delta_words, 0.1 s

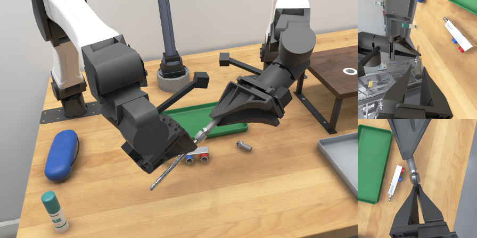R -9 448 499, 41 89 20, 56 -7 -83, 8. L 46 416 541, -72 43 -54, 40 90 19, 26. Camera 565, -4 61 79, 100 7 0

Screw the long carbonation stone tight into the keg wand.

R right 0 close 5 L left 1 down 1 tipaway 18 ccw 11 tipleft 13 close 4
